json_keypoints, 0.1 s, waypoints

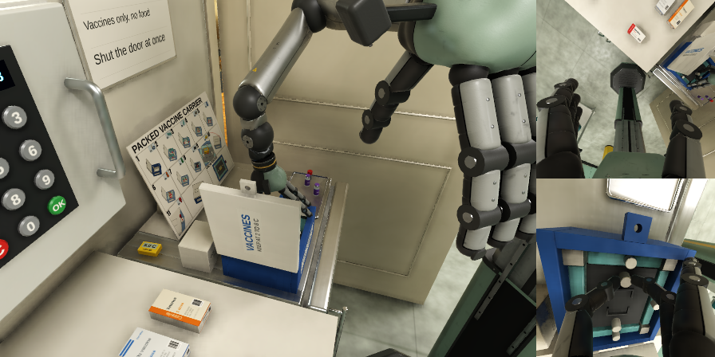R 366 -388 101, -19 10 -98, -91 35 22, 12, tips 0 -16 144, 23 85 143, 0 14 146, -23 86 141. L 406 61 526, 0 0 -100, 0 -100 0, 126, tips 0 76 145, 23 -74 147, 0 -74 147, -23 -74 147. Base. Camera 595 230 665, -26 -78 -57, -95 31 1
{"right": {"points": [389.3, -400.3, 217.9, 380.9, -393.5, 97.3, 351.9, -382.2, 104.2], "thumb": [0.0, -15.5, 144.1], "index": [23.0, 85.2, 142.5], "middle": [0.0, 14.1, 146.2], "ring": [-23.0, 86.4, 141.3]}, "left": {"points": [406.6, 60.6, 646.3, 406.3, -12.2, 526.2, 406.3, 133.9, 526.5], "thumb": [0.0, 75.7, 144.9], "index": [23.0, -74.1, 146.5], "middle": [0.0, -74.1, 146.5], "ring": [-23.0, -74.1, 146.5]}, "base": [0.0, 0.0, 0.000]}

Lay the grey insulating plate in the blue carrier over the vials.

{"right": {"points": [389.4, -400.3, 218.0, 382.1, -393.8, 97.2, 351.0, -381.8, 104.5], "thumb": [0.0, -16.5, 144.1], "index": [23.0, 84.1, 142.6], "middle": [0.0, 14.6, 146.8], "ring": [-23.0, 87.4, 141.0]}, "left": {"points": [405.9, 60.4, 646.6, 405.8, -12.6, 526.5, 405.7, 133.5, 526.6]}, "base": [0.2, -0.2, 0.000]}
